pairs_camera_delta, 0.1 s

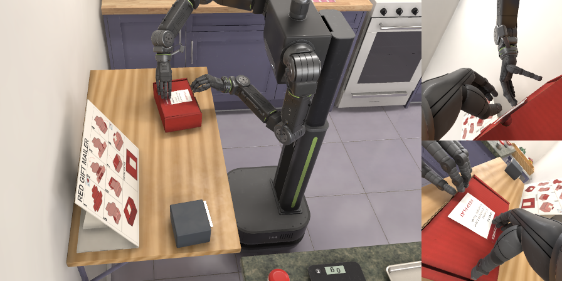R -179 -218 1728, -7 61 79, 11 79 -60, 81, tips 12 -11 103, 18 89 104, 3 90 106, -10 90 102, -23 87 86. L -67 -214 1710, -89 45 6, 34 55 76, 14, tips 13 -26 104, 18 -52 106, 3 -53 106, -10 -52 102, -23 -54 91. Base. Camera 1200, 5 -69 -72

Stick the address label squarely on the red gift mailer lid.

R: position x=+14 y=-6 z=-1 rotation rx=+1.1 ry=+0.1 rz=-0.1 thumb thumb_x=+0 thumb_y=-1 thumb_z=+0 middle middle_x=+0 middle_y=+4 middle_z=-1 ring ring_x=+0 ring_y=-1 ring_z=+0 little little_x=+0 little_y=+1 little_z=-1 | L: position x=+8 y=+23 z=-32 grip=+1 thumb thumb_x=+0 thumb_y=+0 thumb_z=+0 index index_x=+0 index_y=+0 index_z=+0 middle middle_x=+0 middle_y=+0 middle_z=+0 ring ring_x=+0 ring_y=+0 ring_z=+0 little little_x=+0 little_y=+1 little_z=+0 | base forward=+0 left=+0 turn_left=+0.0
